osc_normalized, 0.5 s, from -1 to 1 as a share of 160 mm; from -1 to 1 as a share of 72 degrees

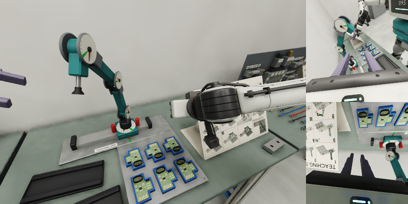R 522 -225 214, 76 -11 -64, 14 99 0, 26. L 492 220 379, 1 -90 -44, -94 14 -32, 57. Base. Head -15 34. Camera 156 -23 522, 81 -21 -55, -26 -97 0

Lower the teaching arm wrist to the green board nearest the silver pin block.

[-0.131, -0.711, 0.115, 0.000, 0.000, 0.000, 0.59, 0.054, -0.347, 0.147, -0.156, 0.463, -0.088, 0.11, 0.000, 0.000, 0.000, 0.000, 0.000]
